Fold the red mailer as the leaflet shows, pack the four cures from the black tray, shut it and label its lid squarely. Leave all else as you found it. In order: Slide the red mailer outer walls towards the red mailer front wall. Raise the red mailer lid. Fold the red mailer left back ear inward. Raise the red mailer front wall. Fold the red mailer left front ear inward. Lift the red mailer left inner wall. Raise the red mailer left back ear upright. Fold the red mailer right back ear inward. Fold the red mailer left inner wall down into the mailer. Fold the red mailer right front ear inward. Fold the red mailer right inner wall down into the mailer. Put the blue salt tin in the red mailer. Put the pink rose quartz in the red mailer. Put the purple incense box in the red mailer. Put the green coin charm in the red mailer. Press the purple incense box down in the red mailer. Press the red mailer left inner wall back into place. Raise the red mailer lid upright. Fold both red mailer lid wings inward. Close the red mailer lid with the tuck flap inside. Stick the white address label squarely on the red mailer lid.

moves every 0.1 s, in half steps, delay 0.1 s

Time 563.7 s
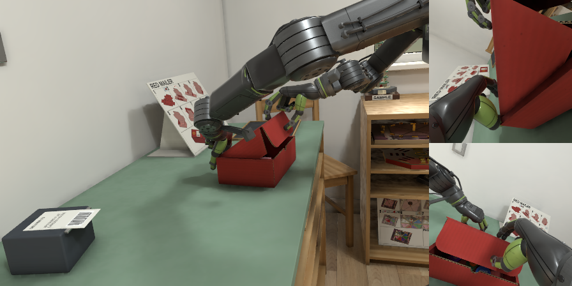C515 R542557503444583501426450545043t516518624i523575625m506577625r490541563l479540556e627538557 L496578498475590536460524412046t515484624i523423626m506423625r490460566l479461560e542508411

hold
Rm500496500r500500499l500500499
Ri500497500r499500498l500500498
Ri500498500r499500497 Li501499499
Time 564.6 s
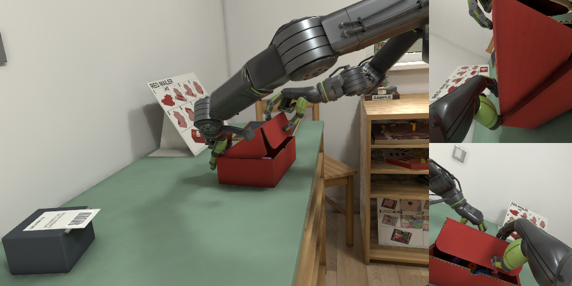C515 R542557503441581503428446544042t515519624i524574625m506576625r490541561l479540555e628539557 L496578498475590536460524412046t515484624i524423625m506423625r490460566l479461560e542508411

Rl500499502 Li500500501
Rr500500502l500499502
Rt500501500
R502502499503502505500r500500502l500500501
R502506499507502514500
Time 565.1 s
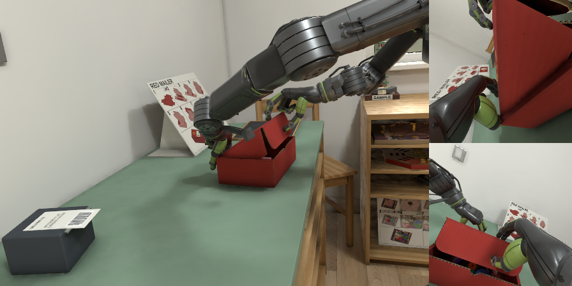C515 R542557503440580504429445544042t515518625i524574625m506576625r490541564l478539557e628539557 L496578498475590536460524412047t515484624i524422626m506423625r490460566l479461560e542508411

R505514497509502518500l500500501 Li499501500
R507520496508502520500
R508524494507502519500
R510524493506500517500t500501500
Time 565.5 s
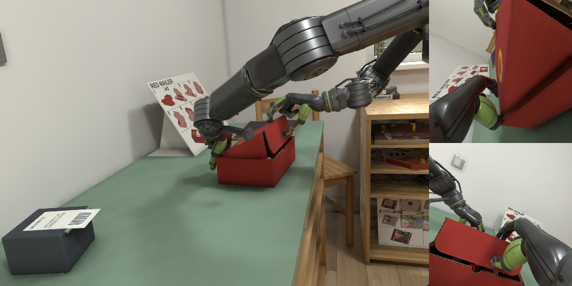C515 R543561503430571509438433541042t515518625i524574625m506575625r490541565l478539558e631543554 L496578498475590536460524411046t515484624i523423626m506423625r490460566l479461560e542508411

R511522495506500512500e508508494 Li501500500
R511524495505500509500e504506495 Lt500500501
R506516495502500508500
hold
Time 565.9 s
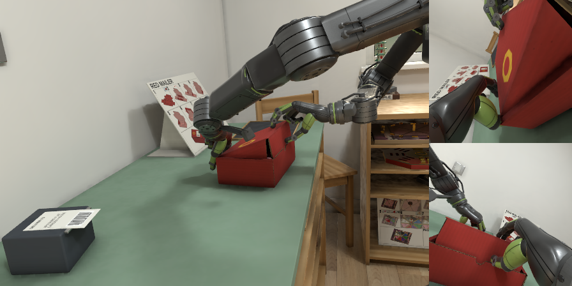C515 R544565502424565512444427539042t515519624i524574625m506577626r490541565l478539558e633545553 L496578498475590536460524411046t515484625i524423626m506423625r490460566l479461560e542508411

R502502499 Lt500499500i500500499
hold
hold
R504500498495500487500m500499500
R505498497489500474500m500499500
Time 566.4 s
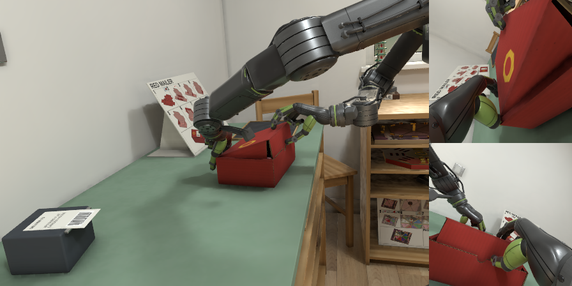C515 R544566502425565511443428539041t515520624i524574625m506577626r490541565l478539558e633544553 L496578498475590536460524411045t515483625i523423625m506423625r490460566l479461560e542508411

R508496498484498470500t500497500i500502500m500502500 Li501499501
R508496498484498470500t500495500i500505500m500504500
R508496498484498470500t500489500i500511500m500509500e485484510
R508496498484500470500t500489500i500510500m500510499r500500501l500500501
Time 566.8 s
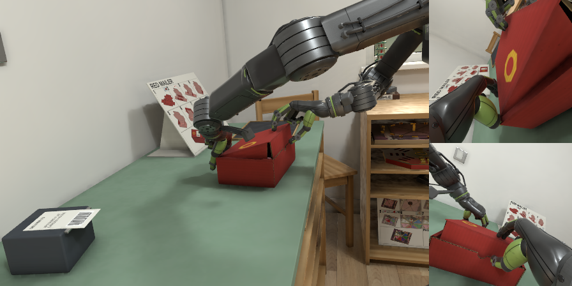C515 R546566501441581503429447545050t515516624i524578625m507582626r490541565l478539558e631542555 L496578498475590536460524412046t515483625i524422626m506423625r490460566l479461560e542508411

R508498498483500471500i500507500m499509499
R509502495485498474500 Li500501500
R512522496495498494500
R512544496506500517500m499498501
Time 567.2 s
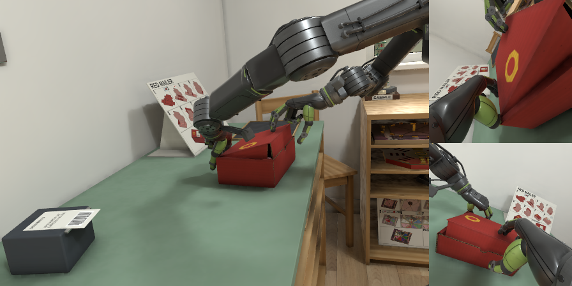C515 R548566500457590493420466549069t515507624i524587625m506594624r490541566l478539559e631541556 L496578498475590536460524412046t515483625i524423626m506423625r490460566l479461560e542508411

R509558495511500526500m499497501e532524488
R507554496511500526500m499496501l501500500e523520488 L500494500
R505534497506500517500m500495500e513512491 L489476505
R505506497m500494500 L478454509
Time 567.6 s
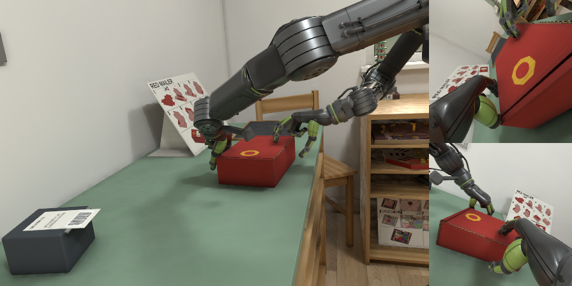C515 R549576500442582499427449546070t515506624i524587625m506595625r490541566l479539559e636545554 L496577498475590536460524412046t515483625i524423626m506423625r490460566l479461560e542507412

R507468496m500491500 L476430501
R511436495m500490500 L481422489
R509444495 L489442488
Rm500500501
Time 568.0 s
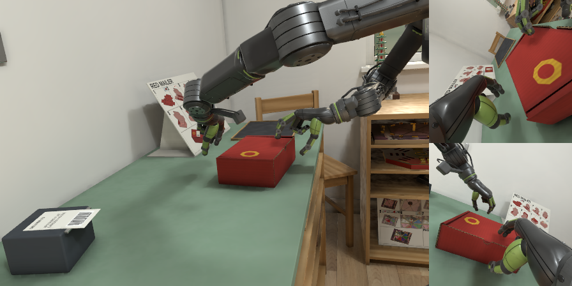C515 R550569499442581499428449546066t515506624i524587625m506586625r490541566l479539559e635544555 L491563498475590536460524412045t515483625i524423626m506423625r490460566l479461560e540498410

Rm500501500 L504496498
hold
Rm500501500
L502498499
